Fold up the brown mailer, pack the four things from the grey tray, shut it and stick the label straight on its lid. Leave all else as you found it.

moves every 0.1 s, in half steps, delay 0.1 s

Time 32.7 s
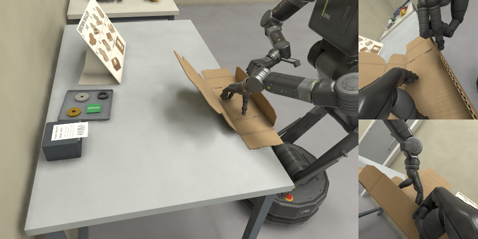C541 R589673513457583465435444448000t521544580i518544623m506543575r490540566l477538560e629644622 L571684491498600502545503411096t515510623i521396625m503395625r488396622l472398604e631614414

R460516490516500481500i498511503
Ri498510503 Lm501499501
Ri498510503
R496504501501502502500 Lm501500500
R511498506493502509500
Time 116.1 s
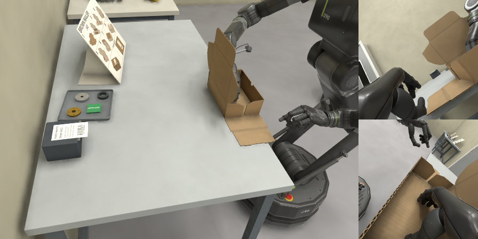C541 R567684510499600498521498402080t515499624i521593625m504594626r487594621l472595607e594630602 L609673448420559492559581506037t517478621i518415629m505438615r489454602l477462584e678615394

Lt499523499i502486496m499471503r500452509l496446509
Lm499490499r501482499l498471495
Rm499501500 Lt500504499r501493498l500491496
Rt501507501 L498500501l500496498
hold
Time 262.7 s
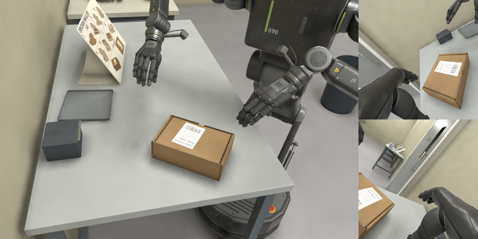C541 R483636455493588454486453413096t515488623i521605624m504607625r488607622l472604602e492581572 L565636413481598500588517545096t515512623i521397625m504393626r488393622l472396602e664613389

done
